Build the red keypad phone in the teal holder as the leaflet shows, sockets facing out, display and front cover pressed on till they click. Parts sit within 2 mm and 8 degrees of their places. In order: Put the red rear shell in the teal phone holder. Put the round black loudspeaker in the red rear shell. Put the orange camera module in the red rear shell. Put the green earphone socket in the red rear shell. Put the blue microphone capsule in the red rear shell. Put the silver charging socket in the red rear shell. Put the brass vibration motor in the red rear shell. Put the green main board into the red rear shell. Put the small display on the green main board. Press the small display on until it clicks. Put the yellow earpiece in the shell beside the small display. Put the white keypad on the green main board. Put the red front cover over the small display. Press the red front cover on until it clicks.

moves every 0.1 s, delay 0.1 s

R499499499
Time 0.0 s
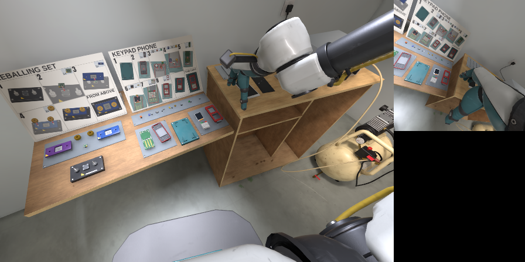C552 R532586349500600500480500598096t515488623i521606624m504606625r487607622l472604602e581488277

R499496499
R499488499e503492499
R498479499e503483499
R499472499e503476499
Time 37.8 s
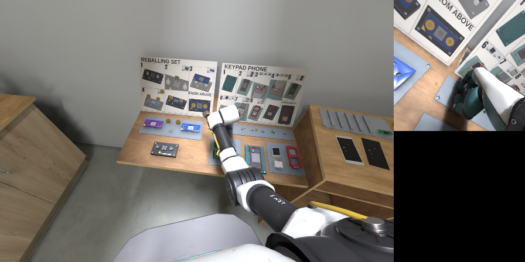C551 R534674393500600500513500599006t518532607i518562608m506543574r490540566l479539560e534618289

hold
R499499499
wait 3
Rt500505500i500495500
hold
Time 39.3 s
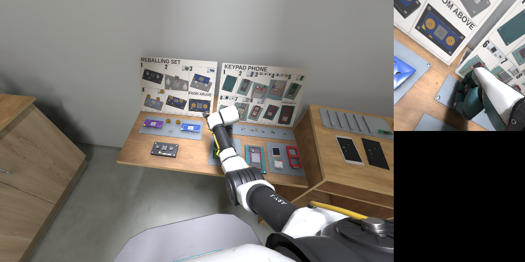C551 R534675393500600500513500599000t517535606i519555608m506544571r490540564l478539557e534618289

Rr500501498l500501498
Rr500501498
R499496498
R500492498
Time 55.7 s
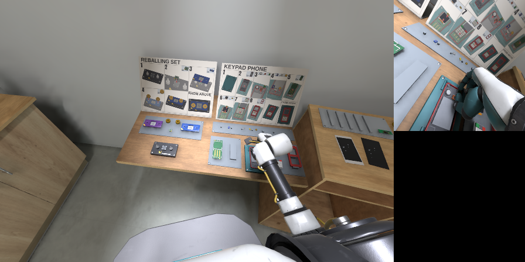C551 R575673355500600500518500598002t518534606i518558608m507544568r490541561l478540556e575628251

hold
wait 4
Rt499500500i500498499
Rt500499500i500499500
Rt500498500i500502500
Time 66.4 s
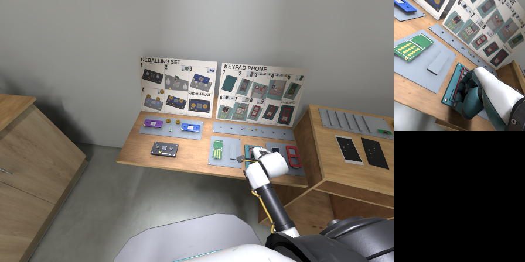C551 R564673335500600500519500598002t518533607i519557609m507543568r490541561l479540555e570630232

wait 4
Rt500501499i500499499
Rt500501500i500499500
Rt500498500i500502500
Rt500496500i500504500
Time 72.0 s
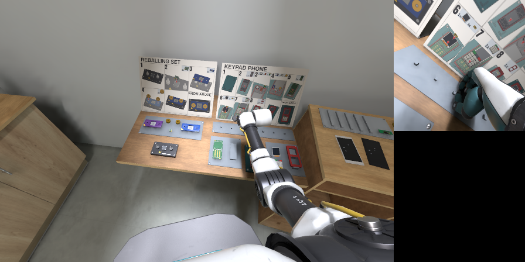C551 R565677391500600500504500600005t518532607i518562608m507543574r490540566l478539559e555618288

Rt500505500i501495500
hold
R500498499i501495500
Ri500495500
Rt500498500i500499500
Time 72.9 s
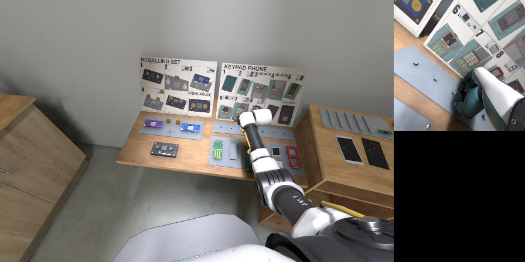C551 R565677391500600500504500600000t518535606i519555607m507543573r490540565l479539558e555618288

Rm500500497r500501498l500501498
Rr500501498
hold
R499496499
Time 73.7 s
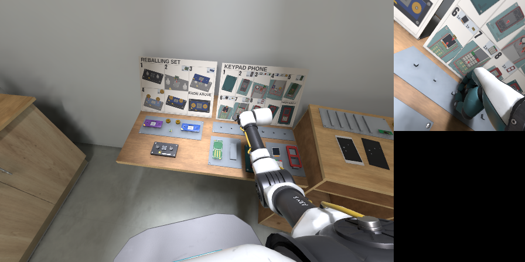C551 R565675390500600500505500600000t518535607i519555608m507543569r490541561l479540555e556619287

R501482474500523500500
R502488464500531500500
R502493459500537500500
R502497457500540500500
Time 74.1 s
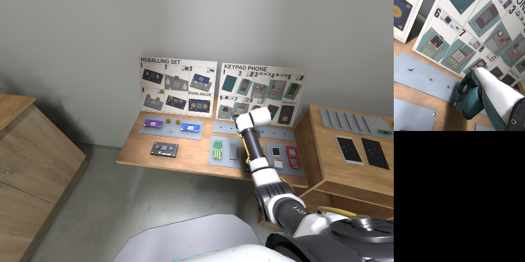C551 R566668382500600500533500594000t518535607i519555608m507543569r490541561l479540555e555624278

R502498457500541500500
R502500457499541500500
R502500457499540500500
R502499457499540500500
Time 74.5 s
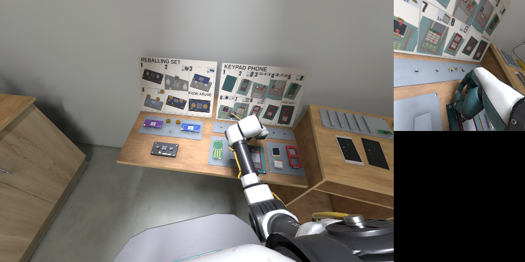C551 R567667365499600501579500562000t518535607i519555608m507543569r490541561l479540555e549630269

R502499457499539500500
R502499459499537500500
R502500463499534500500
R501501473499525500500
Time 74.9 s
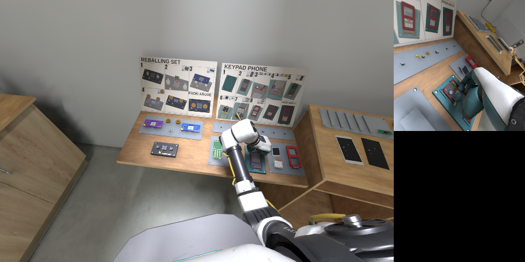C551 R569667348499600501599500512000t518535607i519555608m507543569r490541561l479540555e545631264

R500504483499516500500
R500508492499508500500
R499511497
R499509499
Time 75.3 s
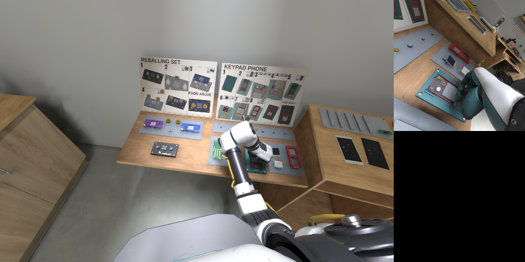C551 R569669340500600501599500486000t518535607i519555608m507543569r490541561l479540555e545632263

R499506500
hold
hold
hold
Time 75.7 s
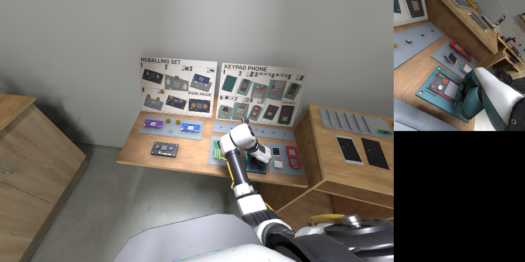C551 R569673340500600501599500486000t518535607i519555608m507543569r490541561l479540555e545632263

hold
hold
R499499500
hold
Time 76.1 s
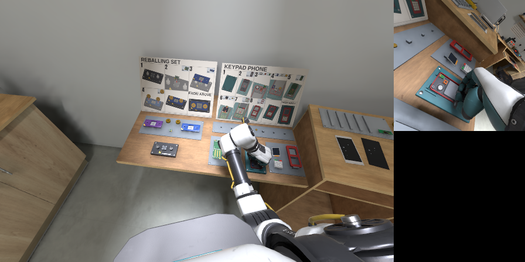C551 R569673340500600501599500486000t518535607i519555608m507543569r490541561l479540555e545632263

hold
hold
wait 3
Rt500501499i500499499
Rt499500500i500499500
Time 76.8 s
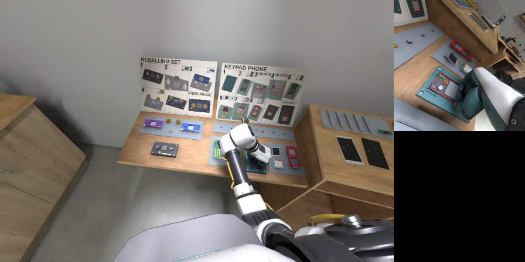C551 R569673340500600501599500486000t518535607i519555608m507543569r490541561l479540555e545632263

Rt500498500i500502500
Rt500497500i499503500
Rt500498500i499505500m500500501r500500501
Rt500501500m500500502r500500502l500500502
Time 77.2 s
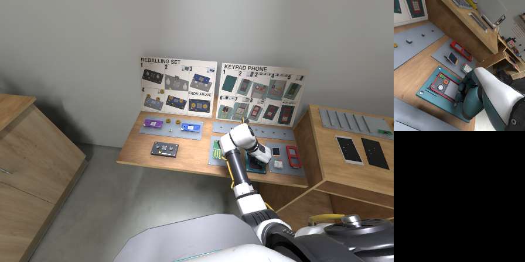C551 R569673340500600501599500486002t517533606i519556608m507543569r490541561l479540555e545632263

Rr500499503l500499503
Rm500500502r500500502
Rm500500502r500500502l500499502
Rm500500502r500500502
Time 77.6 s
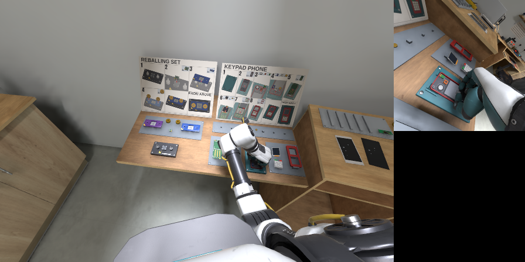C551 R569673340500600501599500486003t517534606i518560608m507543572r490540564l478539558e545632263

Rm499500502
R499498500m499500502
R499495500
R499493499500498500500
R499492499500492500500
R500493499500485499500t500498500i500502500
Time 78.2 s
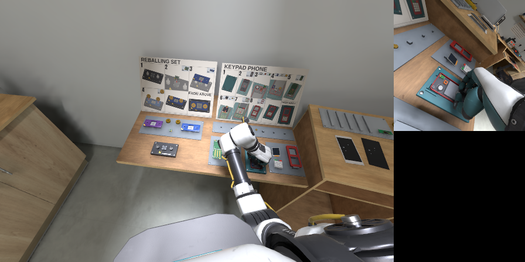C551 R569672340500600501599500487002t517534606i518560608m506543574r490540566l478539559e545632263

R499495500500475499500
R499498499500467500500
R499499500500461500500
R499499500501460500500
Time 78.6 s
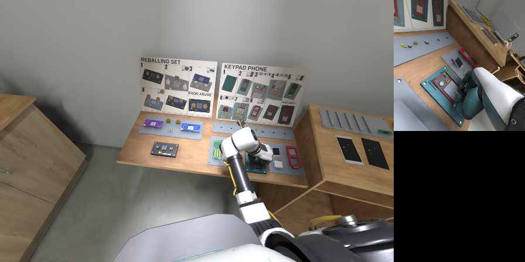C551 R569670340500600500598500519005t517532606i518562608m506543574r490540566l478539559e547633255

R499499500501459500500
R499498500501458500500
R498498500500458500500
R498499500500459500500
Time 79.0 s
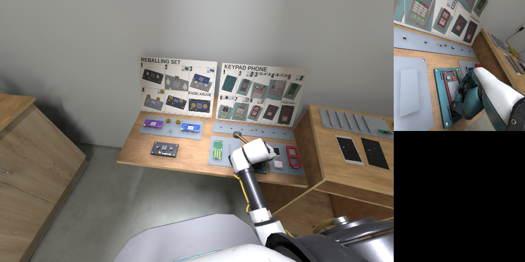C551 R569670341500600500572500570005t517532606i518562608m506543574r490540566l478539559e557634243

R499499500500460500500
R499499501500459501500
R498498501500459501500
R498498501500459501500
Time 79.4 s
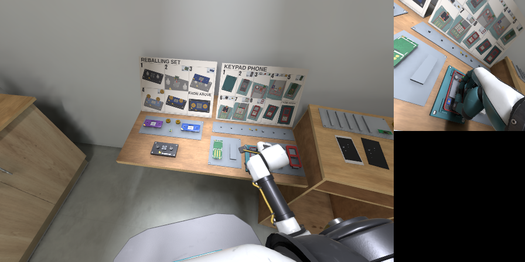C551 R569670341501600500522500598005t517532606i518562608m506543574r490540566l478539559e574629238

R498499500500459501500
R499499500500459501500
R499499501500459500500
R499498502500459500500
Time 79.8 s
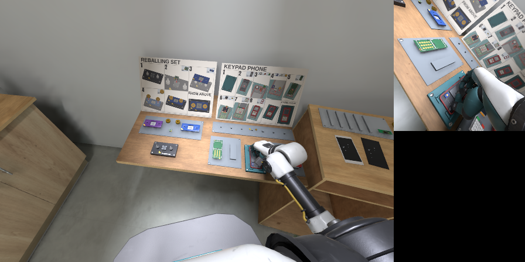C551 R568670341501600500465500594005t517532606i518562608m506543574r490540566l478539559e592618240

R499498501499459501500
R499498501499459501500
R499498501499459501500
R498498501500462501500
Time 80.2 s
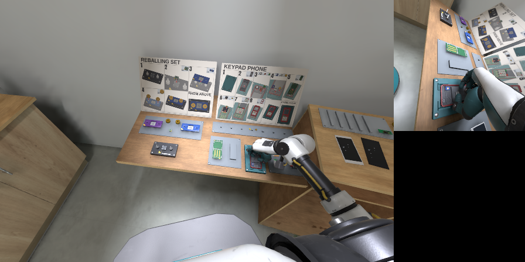C551 R568670341501600500419501559005t517532606i518562608m506543574r490540566l478539559e599612250

R498498500499469501500
R498498500499477500500
R499499500500487500500
R500500500500494500500
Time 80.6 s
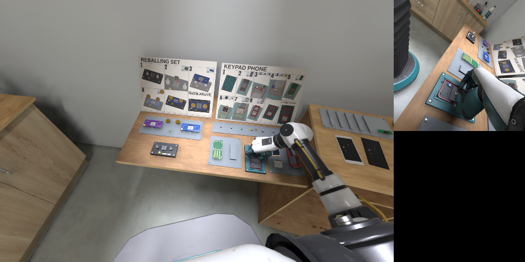C551 R568670341500600500402500518005t517532606i518562608m506543574r490540566l478539559e595613261

R500501499
R499501499
R499501499
hold
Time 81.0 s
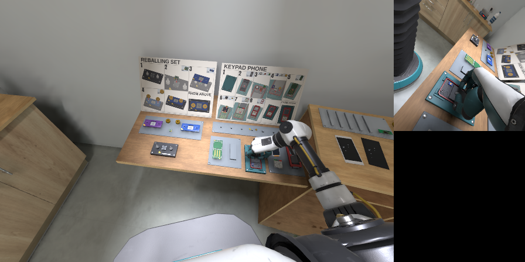C551 R568671341500600500401500513005t517532606i518562608m506543574r490540566l478539559e593614262

hold
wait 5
R499500500
R499502500500499500500
R499503500500498500500
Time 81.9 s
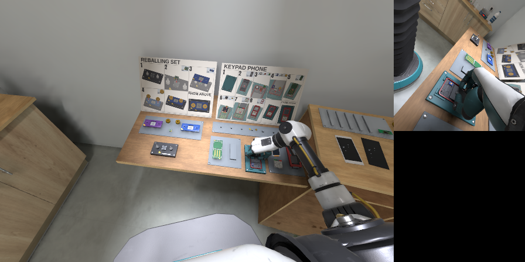C551 R568672341500600500401500513005t517532606i518562608m506543574r490540566l478539559e593614262

hold
R499500500
hold
hold
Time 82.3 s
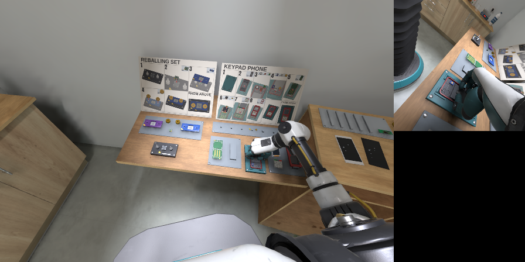C551 R568673341500600500401500512005t517532606i518562608m506543574r490540566l478539559e592615263

hold
Rt500505500i500495500
hold
Ri500495500
Ri501494500
hold
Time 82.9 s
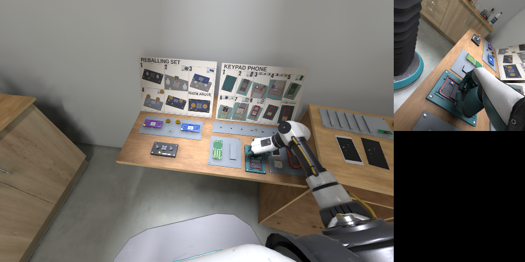C551 R568673341500600500401500512000t517537606i518558608m506543574r490540566l478539559e592615263

Rt500497499i500498498
Rt500500498m500501498r500500498l501500499
Rt501501498i500499498m500500497r500500497l501501498
Rt501502499i501497499l501500497
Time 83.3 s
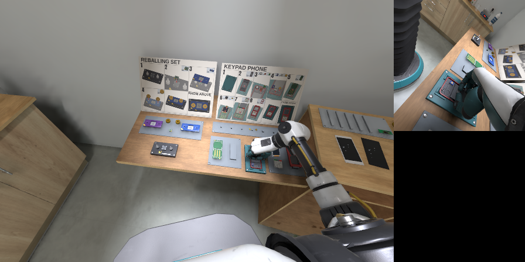C551 R568673341500600500401500512000t517535606i519555607m506543573r490540565l479539559e592615263

Rm500500497r500500497l500500498
Rt500502500i500497499l500500498
Rm500501498r499501498
hold
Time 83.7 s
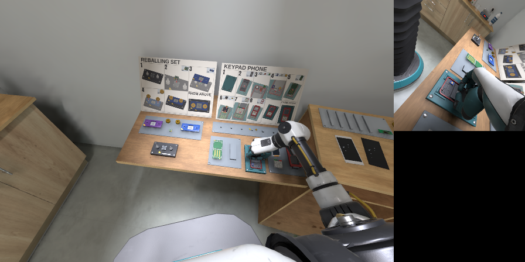C551 R568673341500600500401500512000t518535606i519555608m506544570r491540562l479539556e592615263

hold
R499496499
R499493499500501499500
R499491498500507499500
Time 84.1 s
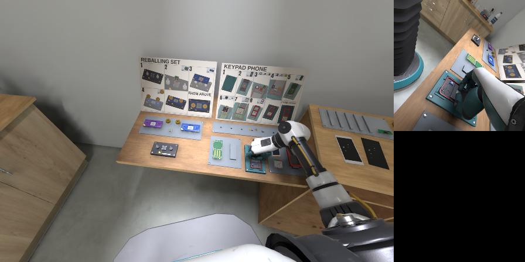C551 R568673341500600500401500512000t518535606i519554608m506544569r490541561l479540555e592615263

R500491497500515500500
R500494494500526500500
R499497492500534500500
R498498491500539500500
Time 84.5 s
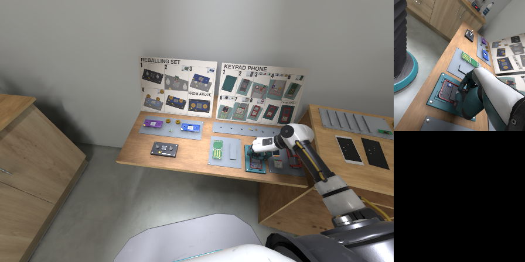C551 R568670340501600500405501531000t518535607i519554608m506544569r490541561l479540555e598612257

R498498491501540501500
R498499491501541501500
R498499491500542500500
R498499492500541500500
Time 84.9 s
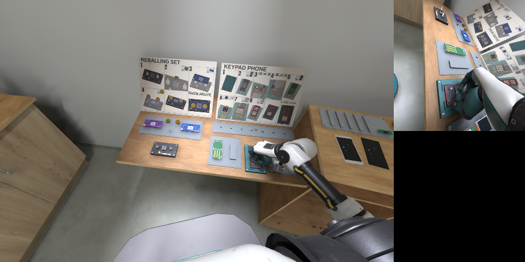C551 R568670337500600500436500577000t518535607i519554608m506544569r490541561l479540555e602610243

R499499492500541500500
R499500492500540499500
R499500493500537499500
R499500495500528499500
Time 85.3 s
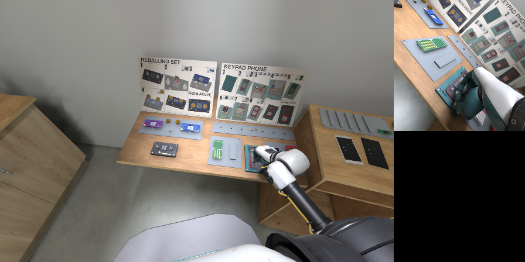C551 R568669334499600500487500599000t518535607i519554608m506544569r490541561l479540555e590619232

R500501497500519499500
R500504499499510499500
R499507500
R499508500
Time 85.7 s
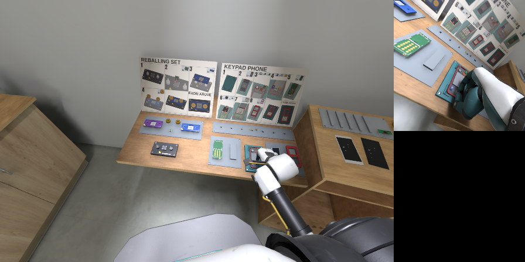C551 R568670332499600501517499599000t517535607i519554608m506544569r490541561l479540555e579626229

R499506500
hold
hold
hold
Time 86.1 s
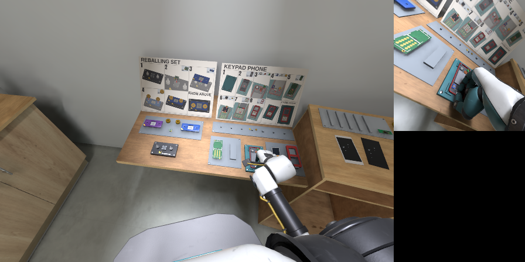C551 R568673332500600500517500598000t517535607i519554608m506544569r490541561l479540555e577626229

hold
Rt500503498
R498500501
hold
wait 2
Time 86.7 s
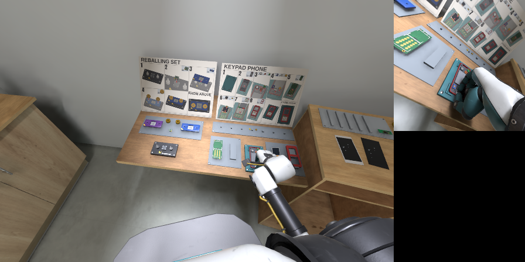C551 R568673332500600500517500598000t517535606i519554608m506544569r490541561l479540555e577627229

hold
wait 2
R499499501500501500500
R499499501500502500500
R499499501500503500500
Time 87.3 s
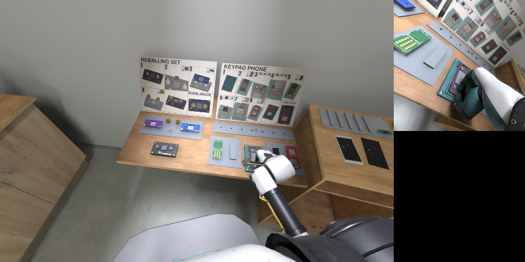C551 R568673332500600500518500598000t517535606i519554608m506544569r490541561l479540555e577627229

hold
R499499500500501500500
hold
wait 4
Rt500502500i500499500
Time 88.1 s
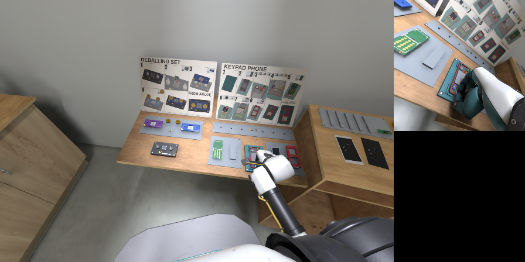C551 R568673332500600500521500598000t517535606i519554608m506544569r490541561l479540555e576627229

Rt500500501i500499500
Rt500498500i500502500
Rt500497500i500503500
Rt500498500i499505500m500500501r500500501l500500501
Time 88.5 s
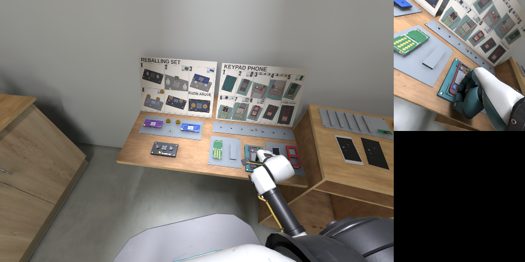C551 R568673332500600500521500598001t517534607i519555608m506544569r490541561l479540555e576627229

Rt500501500m500500502r500500502l500500502
Rm500499504l500499502
Rr500500502l501499503
Rm500500502r500500502l500500502
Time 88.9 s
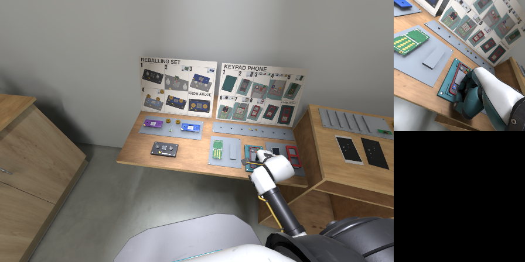C551 R568673332500600500521500598003t517534607i518560608m506543572r490541563l478539557e576627229

Rm500500502r500500502
Rr500500502l500500501
R499498501
R499496501
R499493501
R500489505
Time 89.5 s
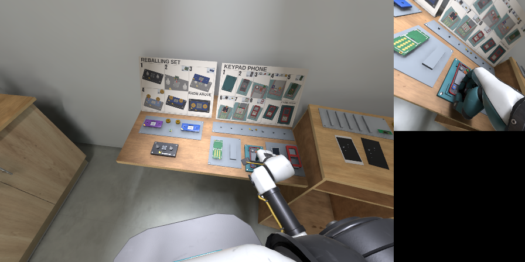C551 R568673332500600500521500598002t517534607i518560608m506543574r490541566l478539559e576627229

R502486513t500497500i500503500
R505487529500499500500
R509493543
R511497555500498500500
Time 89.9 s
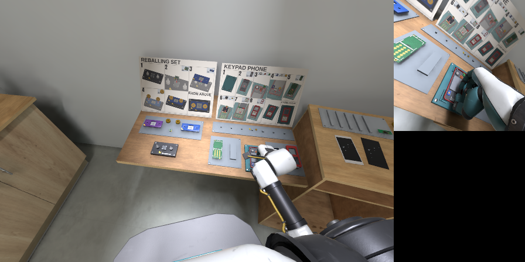C551 R569668338500600500520500598006t517532606i518562608m506543574r490541566l478539559e578627235

R513498560500498499500
R513497563500498499500
R513498562501498500500
R512498560501498500500
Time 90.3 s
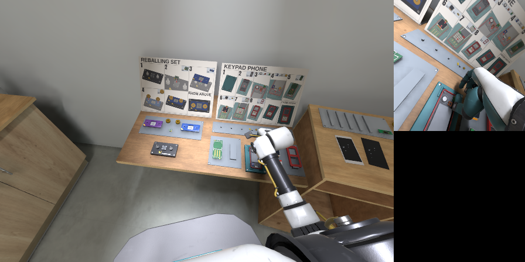C551 R575668361500600499518501598007t517531606i518563608m506543574r490541566l478539559e574627257

R512499556501498499500
R509503545
R506509532501499499500
R503514516
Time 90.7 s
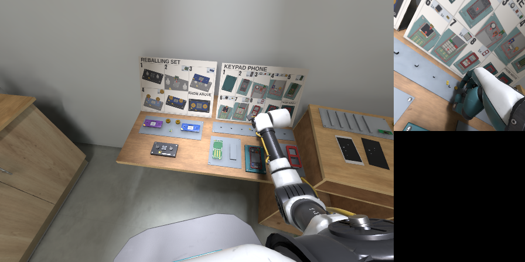C551 R580668384500600500515500599007t517531606i518563608m506543574r490541566l478539559e568620280

R501514505
R499511499
R499506498
R499501499
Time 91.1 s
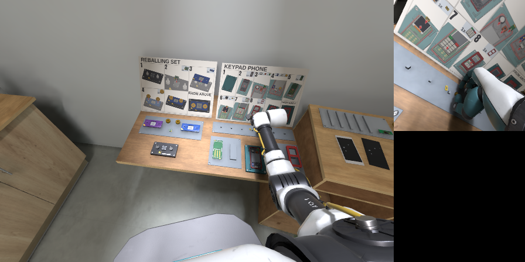C551 R581674388500600500514500599007t517531606i518563608m506543574r490541566l478539559e564618285

R499499499500500500500
hold
hold
hold
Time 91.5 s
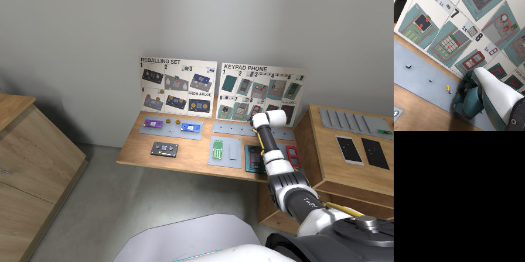C551 R581675388500600500514500599007t517531606i518563608m506543574r490541566l478539559e564618286

hold
R500498498
R500497497
hold
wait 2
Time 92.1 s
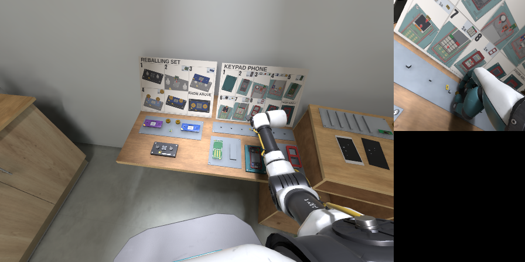C551 R581675388500600500514500599007t517531606i518563608m506543574r490541566l478539559e564618285

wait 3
R499499499
R499500499
R499501499
R499502498
R499501499
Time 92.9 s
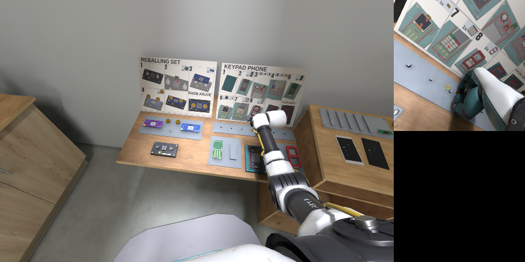C551 R581676388500600500514500599007t517531606i518563608m506543574r490541566l478539559e564618285

R499500499
hold
hold
Rt500505500i500495500
hold
